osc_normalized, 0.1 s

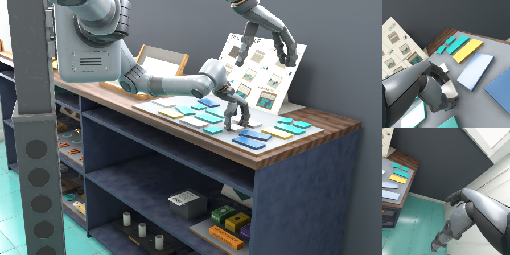R 431 -387 333, 0 -1 -100, 100 0 0, 96, tips 17 -13 122, 29 106 123, 6 107 125, -18 107 121. L 536 14 29, -1 0 -100, -93 -37 1, 46, tips 17 -15 124, 26 -78 125, 6 -77 125, -13 -41 58. Base. Camera -33 -1364 528, 27 91 -33, 96 -28 3

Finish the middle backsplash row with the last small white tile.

[0.000, 0.000, 0.000, 0.000, 0.000, 0.000, -1.00, 0.000, 0.000, 0.000, 0.000, 0.000, 0.000, 0.000, 0.000, 0.000, 0.000, 0.000, 0.000, -0.012, 0.063, 0.063, 0.003, -0.005, -0.015, 0.35, 0.000, 0.000, 0.000, 0.000, 0.000, 0.000, 0.000, 0.000, 0.000, 0.000, 0.000, 0.000, 0.000, 0.000, 0.000]
